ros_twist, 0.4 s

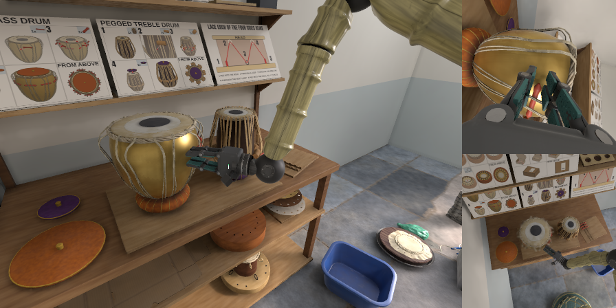R 843 -247 242, 99 16 0, 0 -1 100, 22. Base. Camera 471 278 581, 38 -80 -46, -90 -43 1

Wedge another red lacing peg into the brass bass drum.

twist: {linear: {x: -0.093, y: -0.021, z: 0.003}, angular: {x: -0.02, y: 0.03, z: 0.00}}
gripper: {position: 0.022}
cmd_vel: {linear: {x: 0.000, y: 0.000}, angular: {z: 0.000}}
